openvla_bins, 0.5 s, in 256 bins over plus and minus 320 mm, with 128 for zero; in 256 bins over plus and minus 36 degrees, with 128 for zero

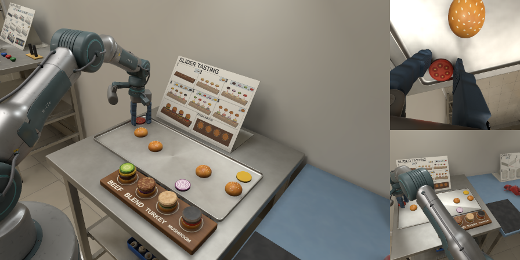R -264 -35 1229, -15 87 48, -91 6 -40, 48. Base. Camera 648, 6 -85 -52

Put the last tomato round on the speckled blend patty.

134 124 96 128 128 129 119 128 128 128
